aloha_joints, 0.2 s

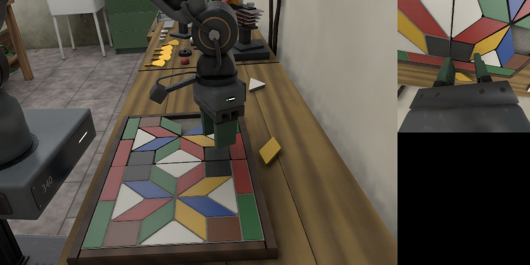R joints -2 27 107 0 47 -27, 502 13 49, 0 0 -100, -49 87 0, 41. Torso joints 329. Camera 541 -528 365, -12 86 -50, 99 10 -6
[-0.029, 0.470, 1.861, -0.003, 0.815, -0.478, 0.43, 0.329]

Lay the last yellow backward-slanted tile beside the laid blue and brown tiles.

[-0.046, 0.569, 1.697, -0.001, 0.876, -0.642, 0.43, 0.329]
